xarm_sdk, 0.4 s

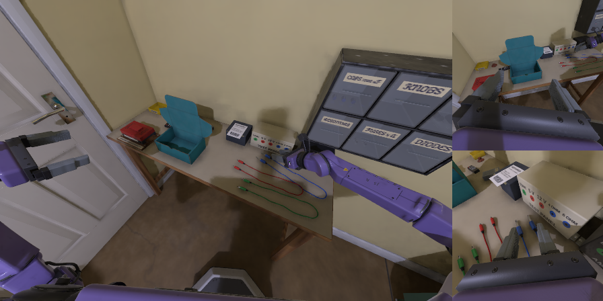R 611 -205 865, 67 47 -57, 58 -82 0, 39. L 388 432 1097, 81 -49 -32, -58 -77 -28, 94. Base. Camera 130 5 1387, 69 4 -73, 6 -100 0
right.set_servo_cartesian([611.3, -204.6, 864.6, -179.9, -55.1, 35.1])
right.set_gripper_position(356)
left.set_servo_cartesian([388.5, 431.9, 1096.6, -139.5, -64.7, -74.8])
left.set_gripper_position(850)
base.move(0.0, 0.0, 0.0)

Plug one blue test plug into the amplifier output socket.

right.set_servo_cartesian([624.9, -203.6, 837.4, -179.9, -55.1, 35.4])
right.set_gripper_position(301)
left.set_servo_cartesian([388.6, 431.9, 1096.7, -139.5, -64.7, -74.9])
